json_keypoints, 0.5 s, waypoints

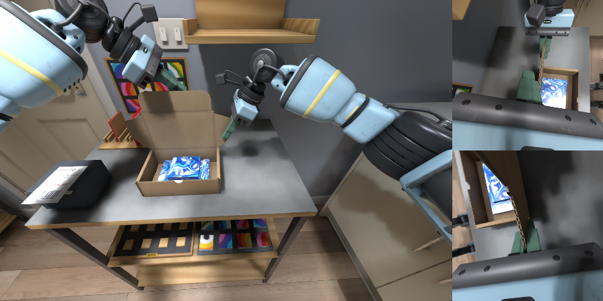R 645 -78 918, 5 45 -89, 100 -10 1, 2. L 676 38 1049, 15 -68 -71, -95 11 -30, 0. Base. Camera 235 -13 1195, 76 -12 -64, -15 -99 0
{"right": {"points": [639.0, -132.4, 1025.0, 634.1, -76.9, 918.2, 656.3, -79.1, 918.3]}, "left": {"points": [657.8, 120.1, 1134.3, 666.5, 39.1, 1045.6, 685.5, 37.0, 1051.7]}, "base": [0.0, 0.0, 0.000]}

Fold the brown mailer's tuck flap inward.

{"right": {"points": [639.1, -132.6, 1025.1, 635.3, -77.0, 918.4, 655.2, -78.9, 918.6]}, "left": {"points": [621.0, 124.8, 1126.6, 629.3, 44.0, 1037.7, 648.5, 41.8, 1043.7]}, "base": [-0.1, -0.1, 0.000]}
